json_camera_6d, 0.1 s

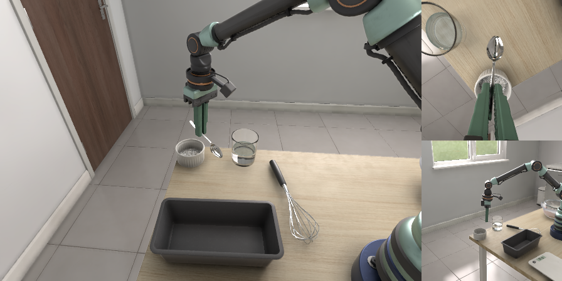R -27 -27 648, -3 78 63, -70 43 -57, 6. Camera 489, -1 -80 -60
{"arm": {"position": [-0.027, -0.027, 0.648], "rotation": [0.712, 0.454, -0.536, -0.702, 0.431, -0.567], "gripper": 0.006}}

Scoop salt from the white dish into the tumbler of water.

{"arm": {"position": [-0.050, -0.055, 0.657], "rotation": [0.686, 0.623, -0.376, -0.702, 0.430, -0.568], "gripper": 0.000}}
